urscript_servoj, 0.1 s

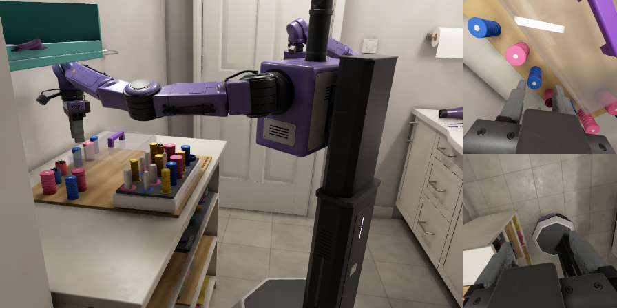R joints 157 89 53 123 45 151 -149, 353 -372 1062, 0 0 -100, -83 -55 0, 94. L joints 81 47 114 47 -64 -123 -64, 616 479 915, -1 -1 -100, -97 24 1, 45. Torso joints 691. Camera -467 946 1266, 62 -70 -34, -74 -67 4
servoj([2.7343, 1.5555, 0.9310, 2.1549, 0.7911, 2.6439, -2.5918]) # right
rq_move(0) # right
servoj([1.4093, 0.8184, 1.9963, 0.8247, -1.1164, -2.1403, -1.1149]) # left
rq_move(134) # left
set_torso([0.691])

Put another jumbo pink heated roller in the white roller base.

servoj([2.7360, 1.5544, 0.9323, 2.1540, 0.7888, 2.6495, -2.5960]) # right
servoj([1.3527, 0.9577, 2.0216, 0.8570, -1.1344, -2.0889, -1.1951]) # left
set_torso([0.690])
